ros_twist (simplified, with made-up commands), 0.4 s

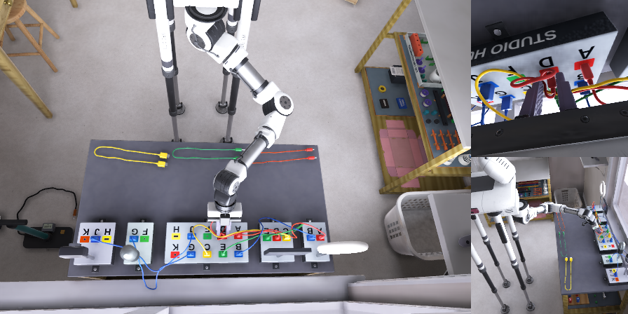R 861 36 853, 52 -3 -85, 7 100 0, 21. Base. Camera 1049 -52 1980, -38 13 -92, 8 99 10

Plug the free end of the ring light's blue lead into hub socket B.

twist: {linear: {x: 0.000, y: 0.000, z: -0.001}, angular: {x: 0.00, y: 0.00, z: 0.00}}
gripper: {position: 0.000}
cmd_vel: {linear: {x: 0.000, y: 0.000}, angular: {z: 0.000}}
